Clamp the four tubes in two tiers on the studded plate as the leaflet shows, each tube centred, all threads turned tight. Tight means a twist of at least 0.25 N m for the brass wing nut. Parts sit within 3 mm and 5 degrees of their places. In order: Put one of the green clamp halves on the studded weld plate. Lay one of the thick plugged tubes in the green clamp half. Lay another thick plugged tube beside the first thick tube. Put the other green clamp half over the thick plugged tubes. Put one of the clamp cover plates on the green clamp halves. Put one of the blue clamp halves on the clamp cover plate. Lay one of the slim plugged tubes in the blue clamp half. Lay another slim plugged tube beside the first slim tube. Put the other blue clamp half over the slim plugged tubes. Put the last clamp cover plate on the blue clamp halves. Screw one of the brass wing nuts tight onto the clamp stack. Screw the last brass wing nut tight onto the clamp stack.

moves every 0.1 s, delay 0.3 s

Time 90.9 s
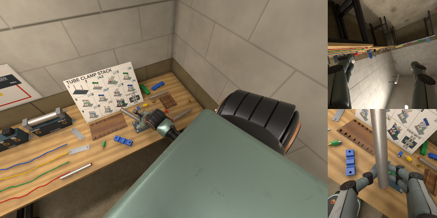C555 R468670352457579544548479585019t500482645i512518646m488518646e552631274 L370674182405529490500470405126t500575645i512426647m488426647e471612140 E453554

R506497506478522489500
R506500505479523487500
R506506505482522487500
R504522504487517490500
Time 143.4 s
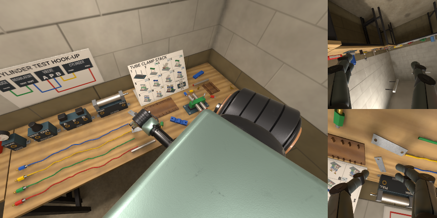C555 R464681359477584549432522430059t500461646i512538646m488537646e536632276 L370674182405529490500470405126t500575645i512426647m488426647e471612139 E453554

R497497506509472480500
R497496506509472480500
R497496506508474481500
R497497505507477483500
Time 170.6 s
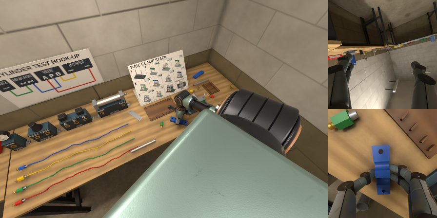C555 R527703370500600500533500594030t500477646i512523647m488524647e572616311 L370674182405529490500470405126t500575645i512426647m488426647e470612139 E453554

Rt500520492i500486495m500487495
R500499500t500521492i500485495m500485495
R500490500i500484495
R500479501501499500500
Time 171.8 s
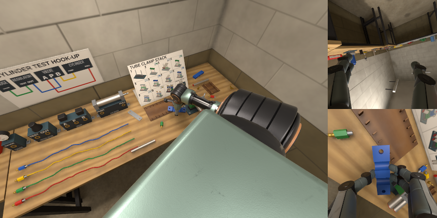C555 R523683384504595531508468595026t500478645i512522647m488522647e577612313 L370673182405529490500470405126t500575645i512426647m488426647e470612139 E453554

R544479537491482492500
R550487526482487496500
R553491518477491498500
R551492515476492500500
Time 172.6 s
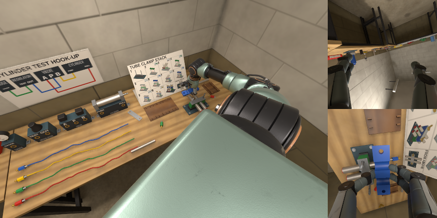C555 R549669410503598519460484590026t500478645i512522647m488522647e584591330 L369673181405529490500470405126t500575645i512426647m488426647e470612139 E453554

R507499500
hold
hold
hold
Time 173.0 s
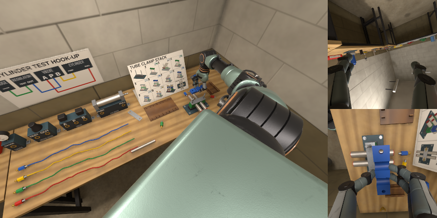C555 R560668412499600499455500589026t500478645i512522647m488522647e576591336 L369673181405529490500470405126t500575645i512426647m488426647e470612139 E453554

hold
R500498499
R500498498
hold
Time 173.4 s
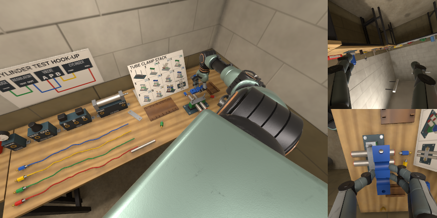C555 R561668412500600499455500589026t500478645i512522647m488522647e575591336 L369673181405529490500470405126t500575645i512426647m488426647e470612139 E453554

hold
hold
R501499493
R502501486
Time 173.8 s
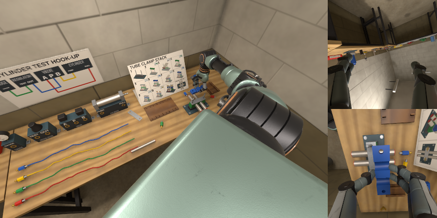C555 R561668412500600499455500589026t500478645i512522647m488522647e576591336 L369673181405529490500470405126t500575645i512426647m488426647e470612139 E453554

R504502480501500500500
R504502479
R503504484
R501506490
R499505496
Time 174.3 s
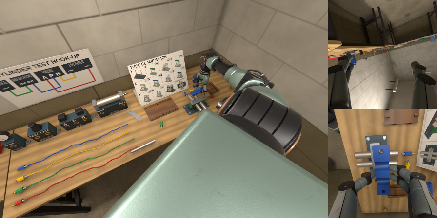C555 R561669407500600500455500589026t500478645i512522647m488522647e582588333 L370673181405529490500470405126t500575645i512426647m488426647e471612139 E453554

hold
hold
hold
hold
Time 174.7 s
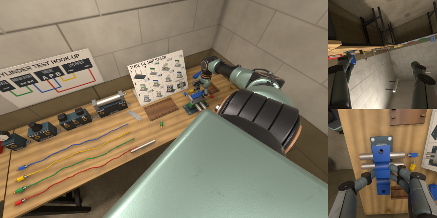C555 R562671403500600500455500589026t500478645i512522647m488522647e585586332 L369673182405529490500470405126t500575645i512426647m488426647e470612139 E453554

R500499498
R500501498
R500503498
R500504499
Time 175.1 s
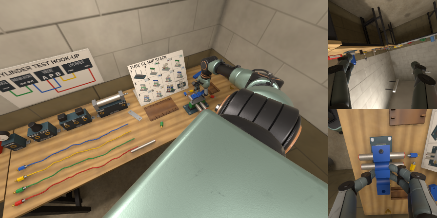C555 R562671403500600500455500589026t500478645i512522647m488522647e585586332 L369673181405529490500470405126t500575645i512426647m488426647e470612139 E453554

hold
R500500499
hold
hold
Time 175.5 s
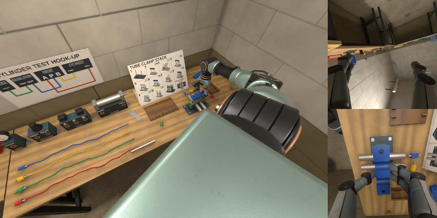C555 R562673403500600500455500589026t500478645i512522647m488522647e585588331 L369673181405529490500470405126t500575645i512426647m488426647e470612139 E453554

R500506499499500500500
R500514499
R500520499
R500521500
R500518499
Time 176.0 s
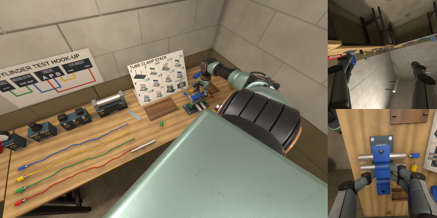C555 R562675403500600499455500589026t500478645i512522647m488522647e584589332 L369673182405529490500470405126t500575645i512426647m488426647e470612139 E453554

R500513499
R500506499
hold
hold
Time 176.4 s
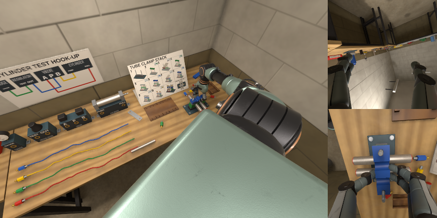C555 R562683403500600499455501589026t500478645i512522647m488522647e578596331 L370673181405529490500470405126t500575645i512426647m488426647e470612139 E453554

hold
Rt500510497i500492498m500492498
Rt500501500i500499500m500499500
Rt500499500i500501500m500502500
Rt500498500i500503500m500503500
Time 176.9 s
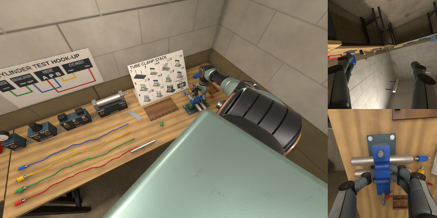C555 R562684403500600499455501589026t500478645i512522647m488522647e577597331 L369673181405529490500470405126t500575645i512426647m488426647e470612139 E453554

Rt500497500i500504500m500504500
Rt500494500i500506500m500506500
Rm500504500
Ri500503500
hold
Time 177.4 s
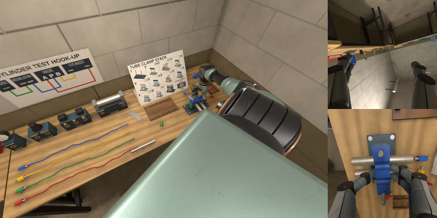C555 R562684403500600499455501589033t500475646i512525647m488526647e577597331 L370673181405529490500470405126t500575645i512426647m488426647e470612139 E453554

hold
R500491499
R498477498501500500500
R489471493504494500500
R472479483507486499500
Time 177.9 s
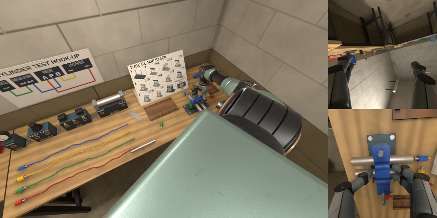C555 R562684403500600499455501589042t500470646i512529647m488529647e577597331 L370673181405529490500470405126t500575645i512426647m488426647e470612139 E453554

R458489474509480498500
R448497469512476497500
R442502467513473497500
R439504467513472496500
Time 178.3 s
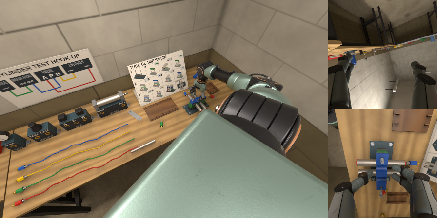C555 R555676399501600506444495583042t500470646i512529647m488529647e585589329 L369673181405529490500470405126t500575645i512426647m488426647e470612139 E453554

R440504466514471494500
R443503466514470492500
R448503466513469491500
R455503466510469490500
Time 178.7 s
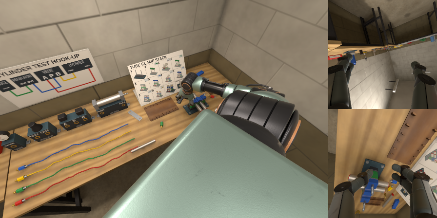C555 R532676387501597524417487555042t500470646i512529647m488529647e588595323 L370673182405529490500470405126t500575645i512426647m488426647e470612139 E453554

R463503467508468490500
R471503468506467490500
R478503468505467490500
R484503469504467490500
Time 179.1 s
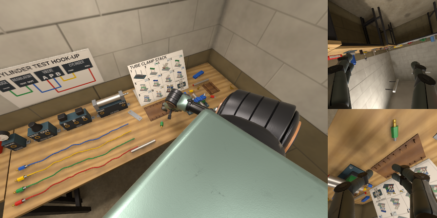C555 R512678374499592540401493513042t500470646i512529647m488529647e577615306 L370674182405529490500470405126t500575645i512426647m488426647e471612139 E453554

R488503470503466491500
R491502471503467491500
R492502471503467491500
R493502471503467491500
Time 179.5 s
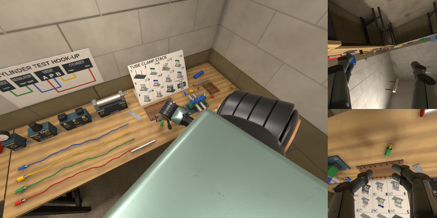C555 R503679362492590544406508467042t500470646i512529647m488529647e571624291 L370674182405529490500470405126t500575645i512426647m488426647e471612139 E453554

R492502471504467492500
R493502471505467493500
R493502471506467493500
R492502472507467492500
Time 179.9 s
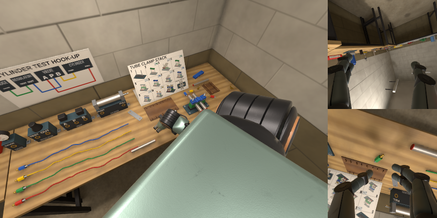C555 R499680350483589542433520429042t500470646i512529647m488529647e573624280 L370674182405529490500470405126t500575645i512426647m488426647e471612139 E453554

R492502472508467492500
R492502471509467493500
R493502471509468493500
R493502472510469493500
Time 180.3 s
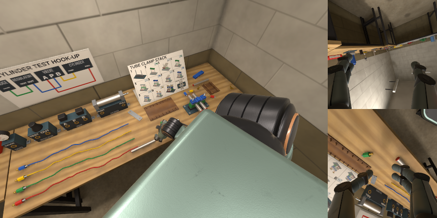C555 R495681338474588539474533409042t500470646i512529647m488529647e573623268 L370673182405529490500470405126t500575645i512426647m488426647e470612139 E453554

R493502476509473495500
R495502481508478496500
R497501486506484497500
R498501493503492498500
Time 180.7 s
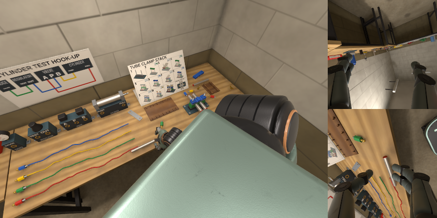C555 R492682327466586537517545412042t500470646i512529647m488529647e571621255 L370674182405529490500470405126t500575645i512426647m488426647e471612140 E453554

hold
R500500501
hold
hold
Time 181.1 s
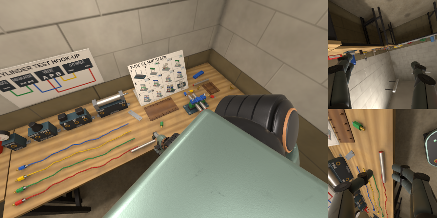C555 R490682322462585537535550421042t500470646i512529647m488529647e570619247 L370674182405529490500470405126t500575645i512426647m488426647e471612140 E453554

hold
R501500501
hold
R500500502
R500500501
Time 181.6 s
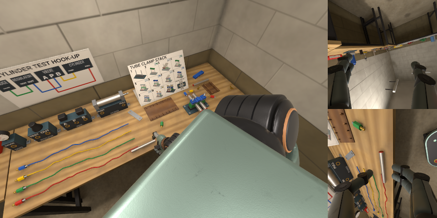C555 R491682322462585536535550421042t500470646i512529647m488529647e570619247 L370674182405529490500470405126t500575645i512426647m488426647e470612139 E453554

hold
Rt500502500i500498500m500498500
R496505504496499496500t500503499i500497499m500497499
R491512509490500490500t500501500i500498500m500499500
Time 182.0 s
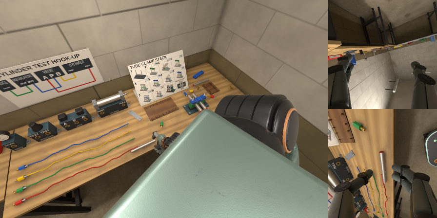C555 R491682322462585536535550421042t500470646i512529647m488529647e570619248 L370674182405529490500470405126t500575645i512426647m488426647e471612139 E453554

R484520516484500484500t500504499i500497499m500497499
R480525520480500479500t500511497i500492498m500492498
R478528522479500477500t500501500i500499500m500499500
R481529518481500480500t500506499i500495499m500495499
